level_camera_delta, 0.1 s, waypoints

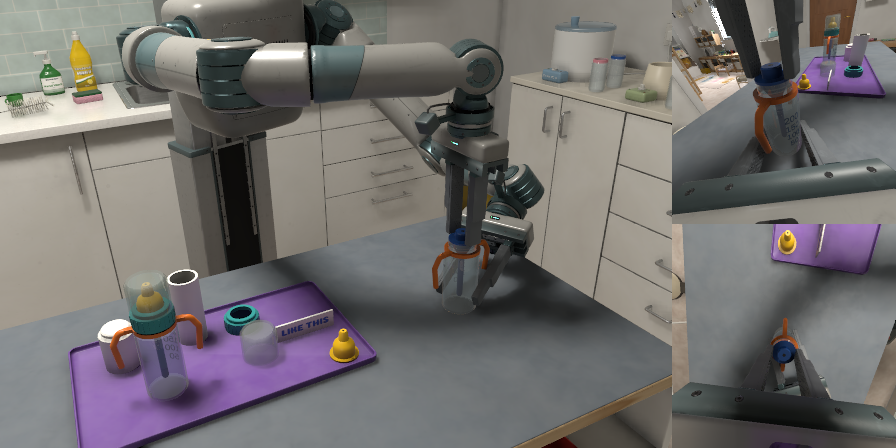R 186 419 830, 0 100 1, -43 -1 90, 40. L 185 530 830, -56 41 -72, -79 0 62, 57. Base. Camera 563, -2 43 90, 100 4 0

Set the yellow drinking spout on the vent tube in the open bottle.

R499500500 L500500500500500500496 B500500500
